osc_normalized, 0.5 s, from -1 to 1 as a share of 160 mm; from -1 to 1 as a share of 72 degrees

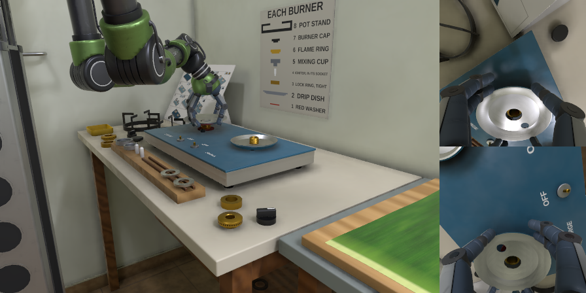R 421 193 921, -1 -1 -100, -99 16 1, 59, tips 0 -38 146, 12 33 146, -12 42 147. L 466 340 924, 0 1 -100, 89 -45 0, 61, tips 0 40 145, 12 -38 147, -12 -39 147. Base. Camera 54 -797 1131, 37 89 -27, 92 -39 -3

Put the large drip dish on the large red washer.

[0.001, 0.000, -0.073, 0.000, 0.000, 0.000, 0.09, 0.000, -0.016, 0.001, 0.000, 0.015, 0.000, 0.000, 0.014, 0.001, -0.001, -0.006, -0.070, 0.000, 0.000, 0.000, 0.26, 0.000, 0.000, 0.000, 0.000, 0.000, 0.000, 0.000, 0.000, 0.000, 0.000, 0.000, 0.000]
